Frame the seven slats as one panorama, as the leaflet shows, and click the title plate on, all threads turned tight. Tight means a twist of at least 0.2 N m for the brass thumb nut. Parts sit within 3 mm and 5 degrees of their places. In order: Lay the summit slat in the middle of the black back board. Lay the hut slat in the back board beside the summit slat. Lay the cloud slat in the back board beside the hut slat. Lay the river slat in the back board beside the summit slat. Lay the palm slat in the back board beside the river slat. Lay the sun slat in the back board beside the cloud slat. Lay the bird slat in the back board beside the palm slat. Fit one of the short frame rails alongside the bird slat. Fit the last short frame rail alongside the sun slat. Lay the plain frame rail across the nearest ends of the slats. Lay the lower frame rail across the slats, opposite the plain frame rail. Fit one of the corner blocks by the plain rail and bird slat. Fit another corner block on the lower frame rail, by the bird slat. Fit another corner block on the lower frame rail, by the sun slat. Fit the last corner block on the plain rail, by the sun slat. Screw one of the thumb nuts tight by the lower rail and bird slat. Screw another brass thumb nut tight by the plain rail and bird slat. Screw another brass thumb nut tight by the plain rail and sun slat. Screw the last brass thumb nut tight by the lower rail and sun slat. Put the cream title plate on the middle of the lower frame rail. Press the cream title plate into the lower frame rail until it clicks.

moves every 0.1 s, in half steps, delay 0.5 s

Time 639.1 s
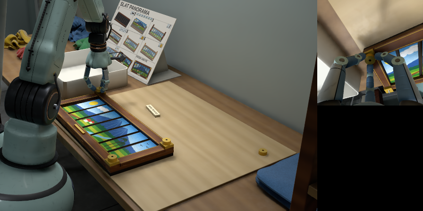C525 R449670655499600502464501407025t500480647i518511646m482510647e440553586

R500500500497614501500m511493494
R500498500497620501500t500509496i488494494m512492493
R500498500498620499500t500511496i487493494m514491493
R500498500500618500500t500511495i486493493m514491492
R500498500500618500500
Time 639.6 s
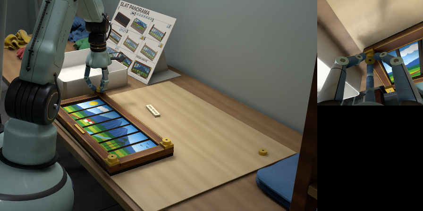C525 R449670655499600501451501413022t500481647i516509647m484510647e440553586

R500500500499618502500
R500500500499620502500
R500498500497620501500
R500498500498618499500
R502500501498618499500
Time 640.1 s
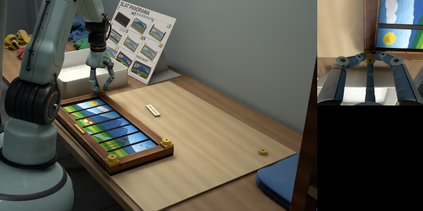C525 R449670655499600501400499503021t500481647i516509646m484509647e440553586

R502498501500618500500
R502498501500618500500
R500500500500620500500
R500498500499618502500
R502498501499618502500
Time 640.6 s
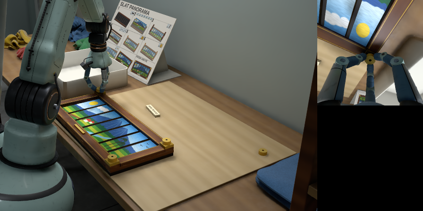C525 R449670655500600501458499591021t500482646i516509646m485510646e440553586

R502500501500620500500
R500498500500618500500i485495493m513492493
R500498500500620500500
R500500500498618499500
R500500500497618501500
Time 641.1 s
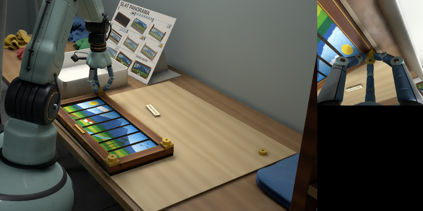C525 R449670655499600501562500578021t500481646i516509646m485509646e440553586

R500498500499618502500
R501498498500620500500
R500500500498620499500
R500500500498612499500t500509496i490495495m510494495
R500498500500574500500t500503499i496498499m504498499
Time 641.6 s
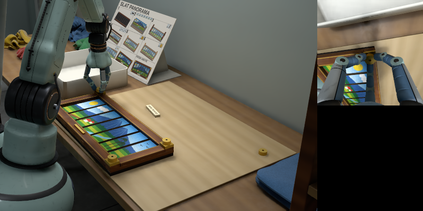C525 R449670655500600501598501479021t500481646i516509646m484509646e440553586

R500498500500526500500t500499500i501500500m499500500
R500500500500462500500t500496500i503502500m497501500
R500500500500410500500t500495500i504503500m496502500
R500500500500386500500t500494500i505503500m495504500
R500500500503380499500t500497500i504502500m496503500
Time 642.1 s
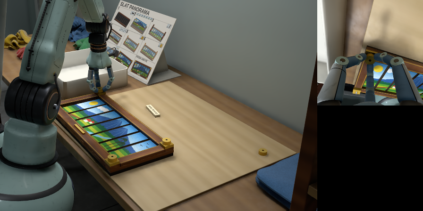C525 R449670655499600501526501403021t500481646i516510646m484509647e441553586

R500500500502380501500m498501500
R500500500500380500500i501500500
R502500501500380500500
R500500500502380501500
R500500500502380501500
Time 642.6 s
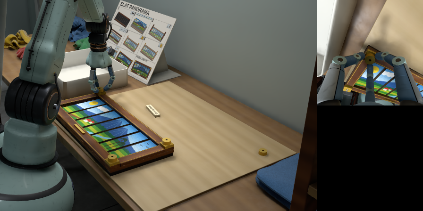C525 R449670655499600501564501423031t500476647i520512647m480511647e440553586

R500500500503380499500
R500500500501380498500
R500500500500380500500
R500500500500380500500
R500500500502380501500
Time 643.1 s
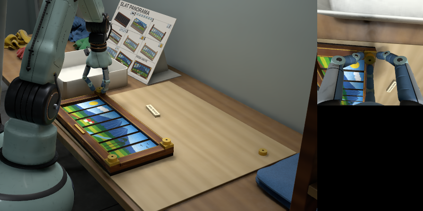C525 R449670655499600501597501523035t500475647i522513647m478513647e441553586

R500500500502380501500
R500500500501380498500
R500500500501380498500
R500500500500380500500
R500500500500380500500
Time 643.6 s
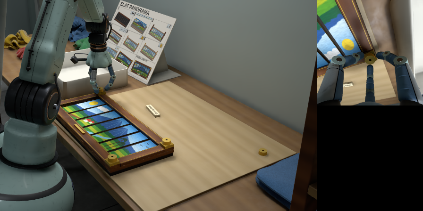C525 R449670655499600501522499598035t500475647i522513647m478513647e440553586

R500500500502380501500
R500500500502382501500
R500500500501382498500
R500500500501380498500
R500500500502380501500t500505500i496497500m505497500
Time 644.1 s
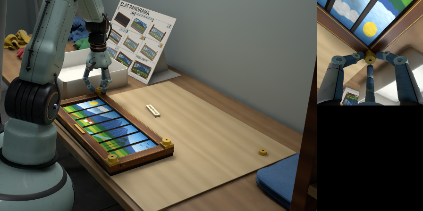C525 R449670655499600501421499562035t500475647i522513647m478513647e441553586

R500500500502382501500
R500500500503390499500t500505500i496497500m505497500
R500500500501430498500t500505500i495498500m506497499
R500500500500474500500t500505500i495498500m506497499
Rt500501500i495498500m501500499
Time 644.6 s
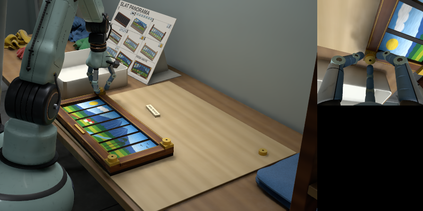C525 R449670655499600501410500455035t500475647i522513647m478513647e440553586

Rt500503499i496498498m505498498
R500500500500510500500t500507496i491494494m511494494
R500500500500550500500t500513494i485491491m518490491
R500500500498594499500t500512494i486492492m516491491
R500500500498614499500i485492492m516490491
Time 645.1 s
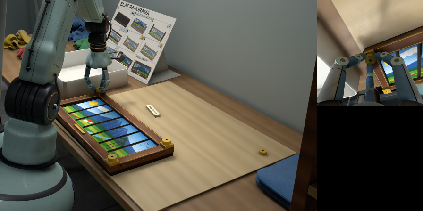C525 R449670655499600501466501406023t500481647i517510647m483509647e440553586

R500500500500618500500t500513494i483491491m518489490
R500498500500620500500t500515493i481490489m519488489
R500498500499618502500i480490488m520487488
R500500500499618502500t500515492
R500498500497620501500i479490488
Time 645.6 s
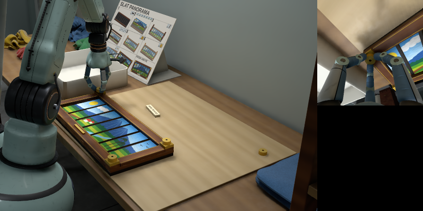C525 R449670655499600501435500424021t500482646i516509646m484509647e440553586

R500498500497620501500
R500500500500618500500
R500498500500618500500
R500498500498618499500
R500500500497620501500
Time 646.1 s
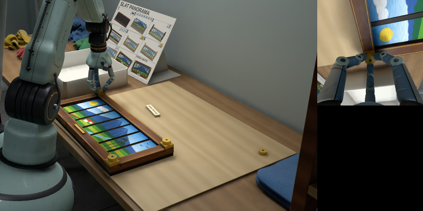C525 R449670655499600502403499524020t500482646i516509646m485509646e441553586

R500498500499620502500
R502498501500618500500
R502500501500618500500
R500500500500620500500
R500498500499618502500
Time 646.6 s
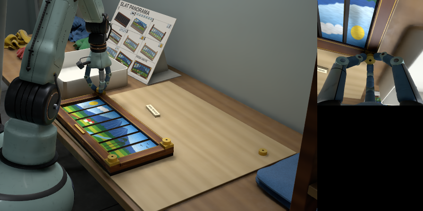C525 R449670655500600501479499598020t500482646i516509646m484509646e440553586

R500498500497618501500
R500500500498618499500
R500500500500620500500i479491488m519487488
R502498501500620500500
R502498501500620500500
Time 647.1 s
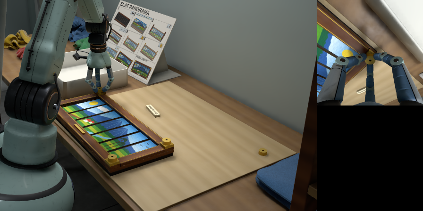C525 R449670655500600501579499562020t500482646i516508646m484509646e440553586

R500500500500618500500
R500500500499618502500
R500498500497612501500t500512494i485492492m515491491
R500498500498576499500t500504499i495497498m505497498
R500500500500526500500t500499500i501501500m499500500
